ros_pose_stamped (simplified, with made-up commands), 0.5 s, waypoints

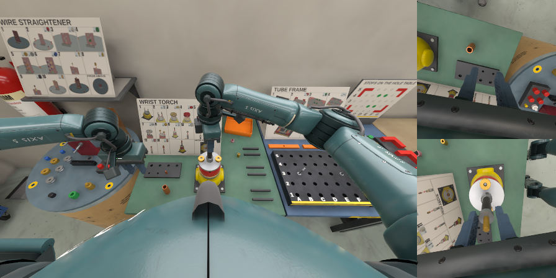R 414 -5 264, 0 0 -100, -99 -12 0, 31. L 341 242 218, 0 0 -100, -1 100 0, 30. Base. Head 0 49. Camera 107 0 644, 66 0 -75, 0 -100 0
right_pose: {position: {x: 0.4144, y: -0.0049, z: 0.2637}, orientation: {x: -0.748, y: 0.664, z: -0.002, w: 0.000}}
right_gripper: {position: 0.0312}
left_pose: {position: {x: 0.3409, y: 0.2421, z: 0.2184}, orientation: {x: 0.007, y: -1.000, z: 0.000, w: 0.001}}
left_gripper: {position: 0.0298}
base: {forward: 0.0000, left: 0.0000, turn_left: 0.000}
head: {pan: -0.001, tilt: 0.850}

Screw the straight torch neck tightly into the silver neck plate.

right_pose: {position: {x: 0.4152, y: -0.0039, z: 0.2656}, orientation: {x: -0.965, y: 0.264, z: -0.002, w: -0.003}}
left_pose: {position: {x: 0.3410, y: 0.2422, z: 0.2180}, orientation: {x: 0.007, y: -1.000, z: 0.000, w: 0.001}}
head: {pan: -0.002, tilt: 0.849}
